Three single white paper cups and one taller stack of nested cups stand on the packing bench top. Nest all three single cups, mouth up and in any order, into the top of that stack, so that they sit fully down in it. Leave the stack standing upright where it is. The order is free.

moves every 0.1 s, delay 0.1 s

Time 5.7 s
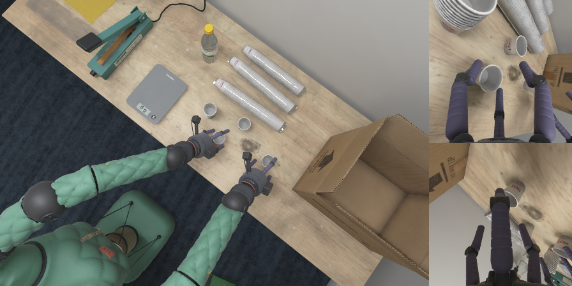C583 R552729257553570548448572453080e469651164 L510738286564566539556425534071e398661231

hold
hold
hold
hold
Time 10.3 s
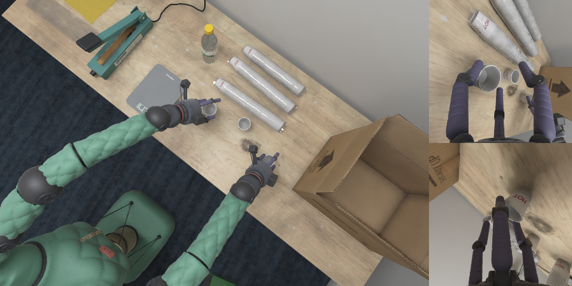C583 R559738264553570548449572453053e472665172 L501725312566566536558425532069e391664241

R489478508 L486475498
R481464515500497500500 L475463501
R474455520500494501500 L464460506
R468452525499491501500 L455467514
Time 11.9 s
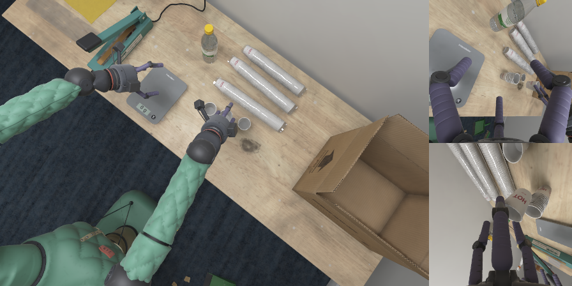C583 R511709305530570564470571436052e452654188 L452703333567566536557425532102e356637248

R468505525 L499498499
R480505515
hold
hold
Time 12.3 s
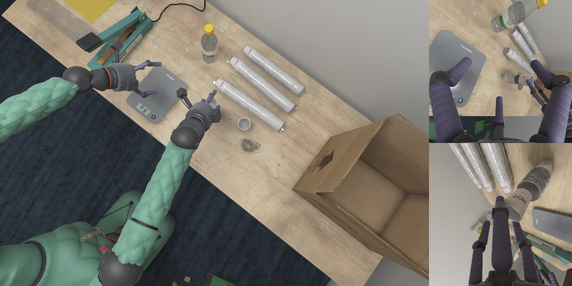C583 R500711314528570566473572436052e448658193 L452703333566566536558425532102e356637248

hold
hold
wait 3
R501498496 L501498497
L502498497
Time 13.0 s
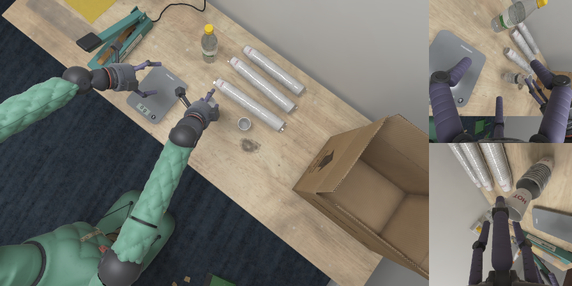C583 R500711314528570566473572436052e448658193 L452703333566566536558425532102e356637248

hold
hold
hold
R499508498
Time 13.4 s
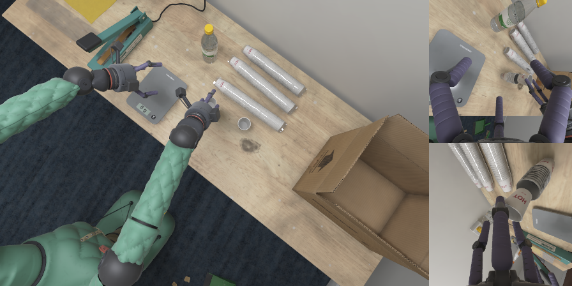C583 R501711313528569566473572436052e448657193 L452703333566566536558425532102e356637248

R499518497
R499528497
R499530497
R499525497
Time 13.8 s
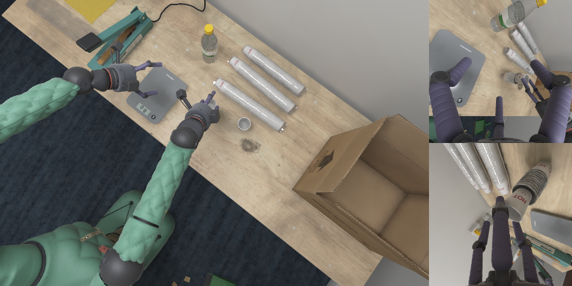C583 R501717313528570566473572436052e449660193 L452703333566566536558425532102e356637248

R499519497500500500517
R499510497
hold
hold
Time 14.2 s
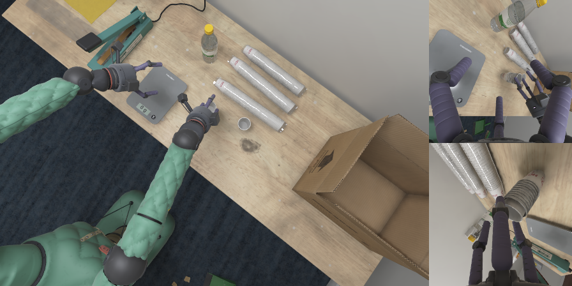C583 R501724313528570566473572436059e450662193 L452703333566566536558425532102e356637248

hold
hold
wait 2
R501487492501501500510
R505477485501503499500
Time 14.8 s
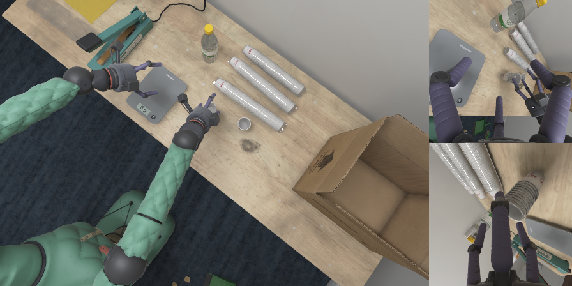C583 R501724313528570566473572436069e450661193 L452703333566566536558425532102e356637248

R517474473502506499500
R529483463503509498500
R541495457504511498500
R546503457505511497500
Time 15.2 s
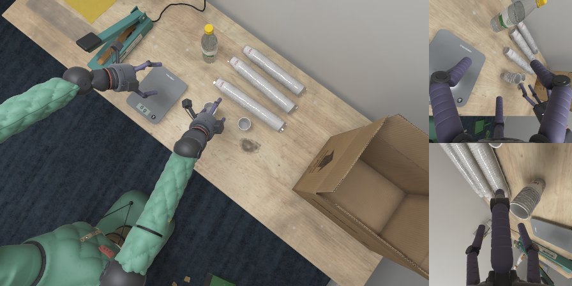C583 R509717303535567566469575441079e453652185 L452703333566566536558425532102e356637248

R548512462505511497500
R546519470505510497500
R538525483504509498500
R528526494503507498500e509532508
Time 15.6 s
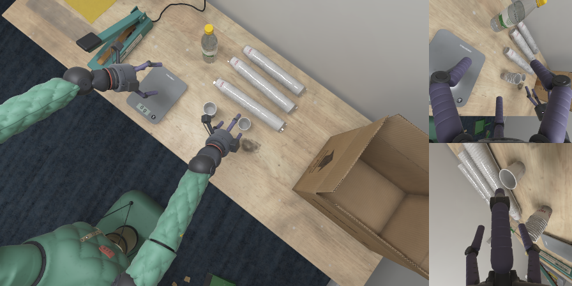C583 R525723292545562565465579449079e458656180 L452703333566566536558425532102e356637248

R516519500
R506509501501502499500
hold
hold
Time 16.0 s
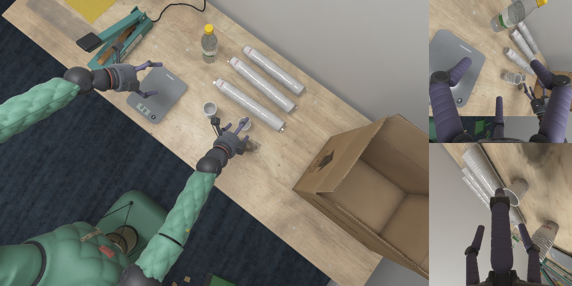C583 R529728293548560564464580452079e459661181 L453703333566566536558425532102e356637248

hold
R499498499
hold
hold
R503506505
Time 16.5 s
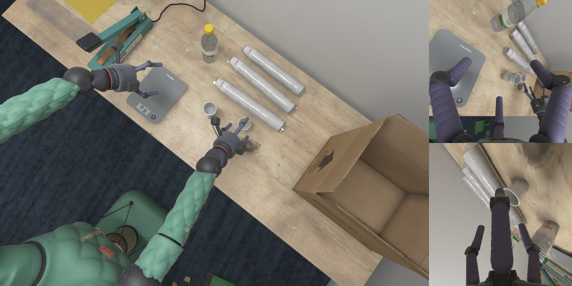C583 R529728293548560564464580452079e459661181 L453703333566566536558425532102e356637248

R508514511500500500491
R512522516
R513522517
R511518514
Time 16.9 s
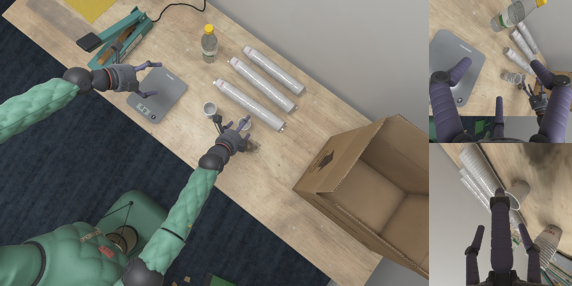C583 R532733297548561564464579451076e461670187 L452703333566566536558425532102e356637248

R508512510
R504505505
hold
R499499499
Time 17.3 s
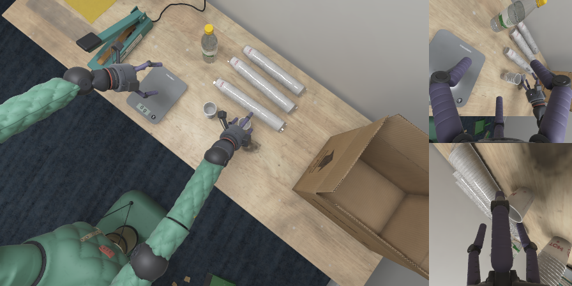C583 R535738301548561564464580451070e460678190 L452703333566566536558425532102e356637248

R498498498500500500481
hold
R498498498
hold
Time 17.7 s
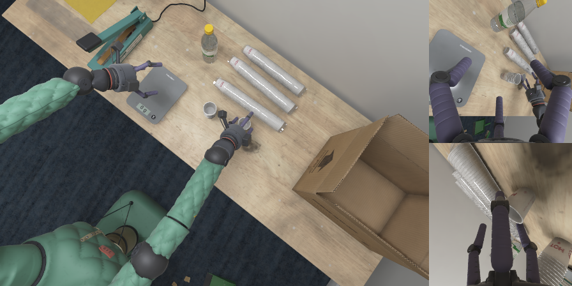C583 R535738301548561564464580451070e460678190 L452703333566566536558425532102e356637248

hold
hold
hold
hold
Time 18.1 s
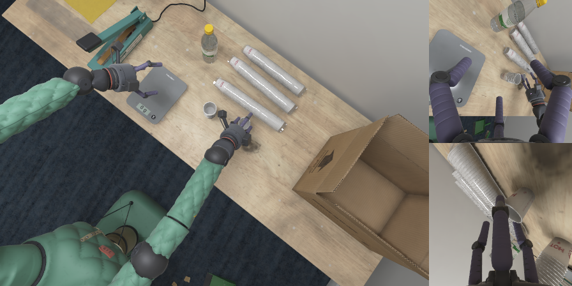C583 R535738301548561564464579451054e460678190 L452703333566566536558425532102e356637248

hold
hold
hold
hold
R497498498
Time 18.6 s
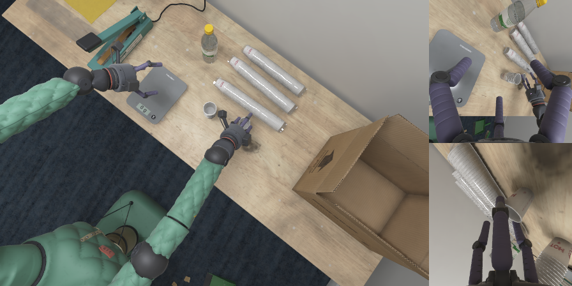C583 R535738301548561564464579451052e460678190 L452703333566566536558425532102e356637248

hold
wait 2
R498498497
hold
hold
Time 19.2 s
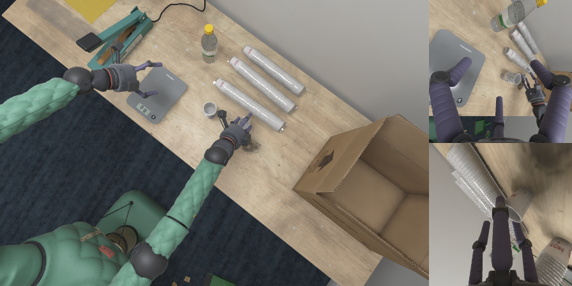C583 R535738301548561564464579451052e460678190 L452703333566566536558425532102e356637248

R495487498
R492475498
R487459501501498500500
R481450502500497500500
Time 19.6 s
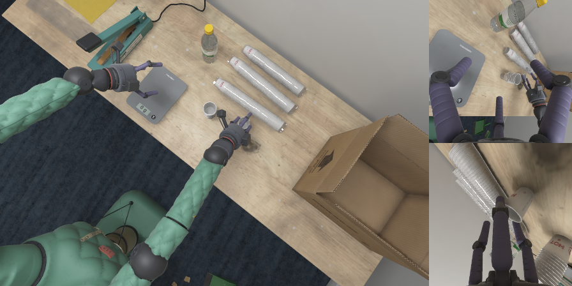C583 R534734301548560564464580451052e460672189 L453703333566566536558425532102e356637248

R476444506500496500500
R469443508500495500500
R461450511500495500500
R454458514500495500500
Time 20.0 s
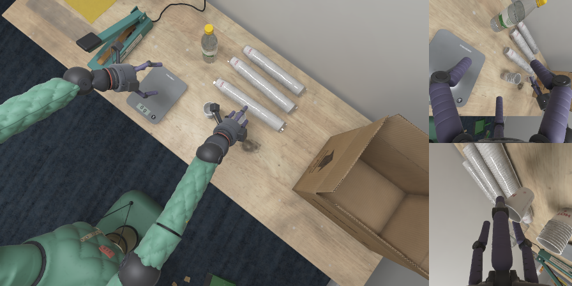C583 R526716304545560566466580450052e456659187 L452703333566566536558425532102e356637248

R447473517500495500500
R445486518500495500500
R449498516
R459504512
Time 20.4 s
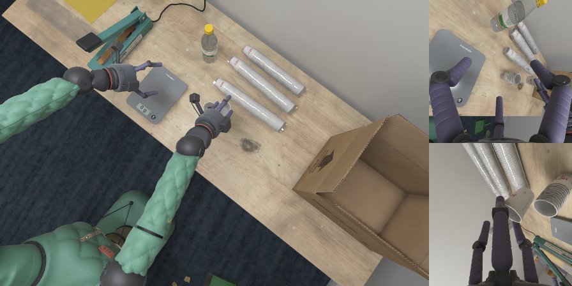C583 R508707310541560569470580448052e449652189 L452703333566566536558425532102e356637248

R475504506500499500500
hold
hold
hold
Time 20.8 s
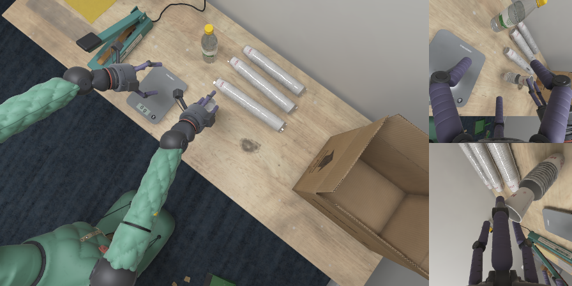C583 R500709312540560569470580448052e446652189 L452703333566566536558425532102e356637248

hold
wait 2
R500499499
hold
hold
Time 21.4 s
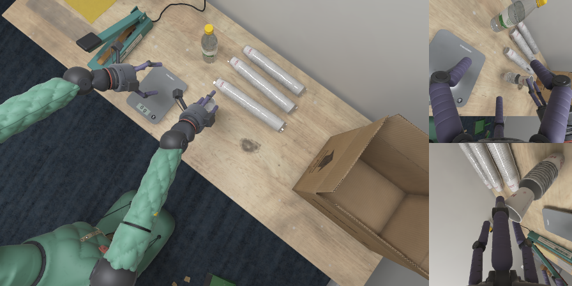C583 R500709313540560569470580448052e447652190 L452703333566566536558425532102e356637248

hold
hold
R500507498
R500517498
R500527497
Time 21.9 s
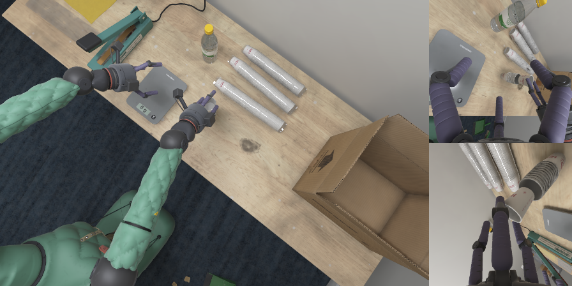C583 R501710313540560569470580448052e447654190 L452703333566566536558425532102e356637248

R500530498
R499527497
R499520497500500500517
R499510498e503506504
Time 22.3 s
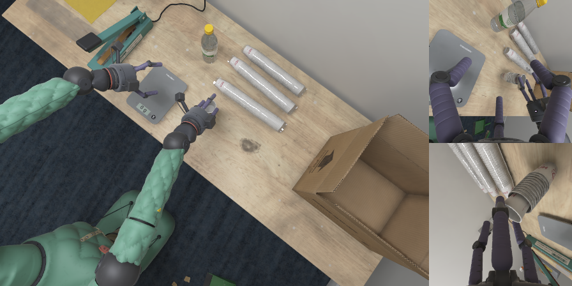C583 R501720313540560569470580447052e447659191 L452703333566566536558425532102e356637248

R499504498e503504505
hold
hold
hold
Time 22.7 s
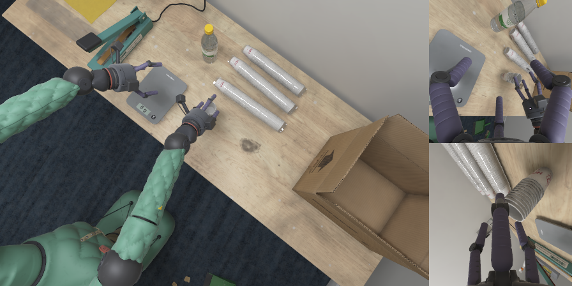C583 R501722313540561569470580447069e448659191 L452703333566566536558425532102e356637248

hold
hold
R497487493500500500533
R493475487
R488463478
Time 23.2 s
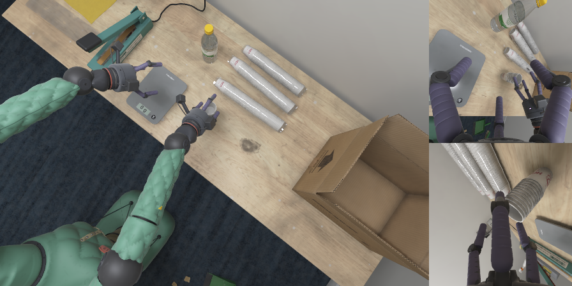C583 R500721312540561569470580447069e448656190 L452703333566566536558425532102e356637248

R483460470
R480463464
R478468462500500500500
R480476466
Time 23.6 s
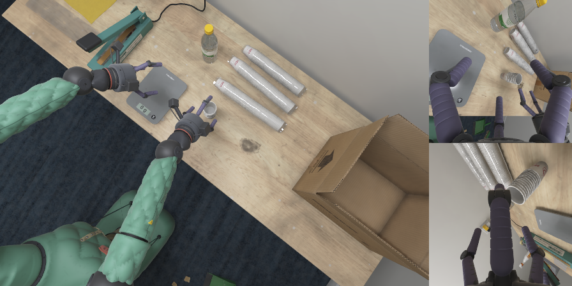C583 R495708303540560569470580448102e445642179 L452703333566566535558425532102e356637248

R483483472
R490490482
hold
hold
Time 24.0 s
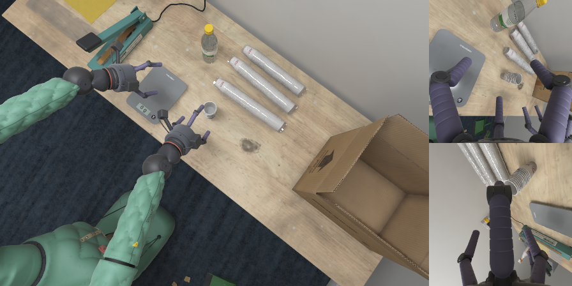C583 R490703294540560569470580448102e443636172 L452703333566566535558425532102e356637248

hold
hold
R499499498
hold
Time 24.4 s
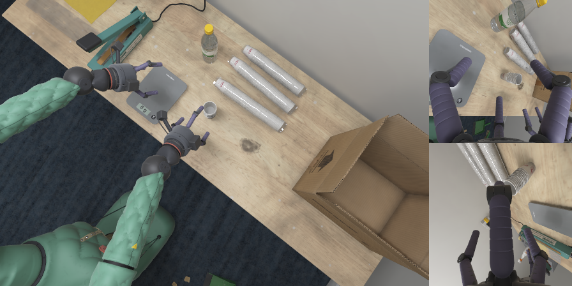C583 R490703294540560569470580448102e443636172 L452703333566566536558425532102e356637248

hold
hold
hold
hold
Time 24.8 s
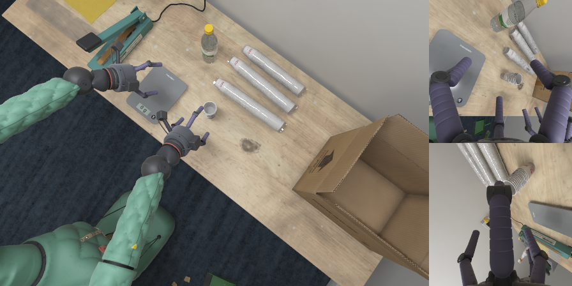C583 R490703294540560569470580448102e443636172 L452703333566566536558425532102e356637248

hold
hold
hold
hold
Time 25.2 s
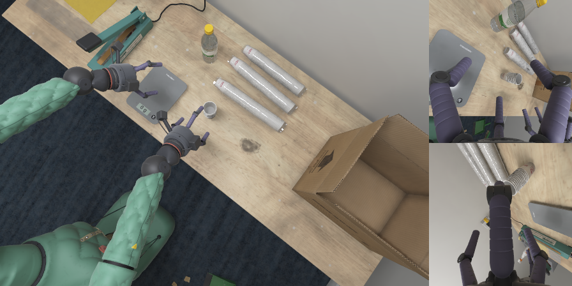C583 R490703294540560569470580448102e443636172 L452703333566566536558425532102e356637248

done
